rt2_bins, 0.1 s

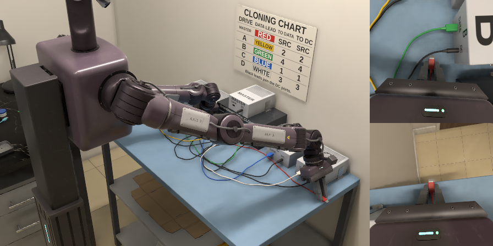R 654 -473 15, -2 -43 -90, -100 4 0, 15. L 630 181 16, 6 42 -91, 99 -14 0, 15. Base. Camera -398 -1091 995, 51 69 -52, 80 -60 -1

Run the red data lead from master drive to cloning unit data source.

0 125 128 128 128 128 128 255 128 126 130 128 128 127 255 128 128 128
